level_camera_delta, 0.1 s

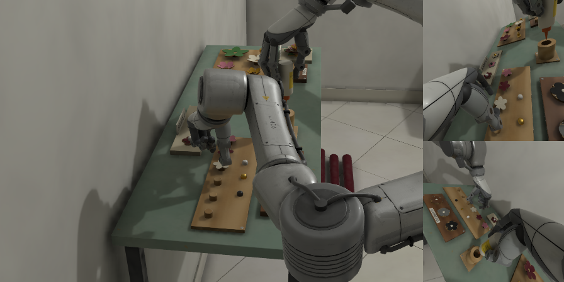R 142 493 1117, 0 100 0, -97 0 -26, 28, tips 15 26 134, 25 69 136, 6 72 135, -11 64 131. L -14 602 960, 10 99 5, 44 -1 -90, 20, tips 16 -25 122, 17 -76 123, 7 -47 81, -10 -44 72. Camera 645, -2 51 86, 100 5 0

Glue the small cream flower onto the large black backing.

R500500500500500500485t501508498i499493498m500498500r500500500 L500507501501500501499t500499500i500500500m500500500r500500500
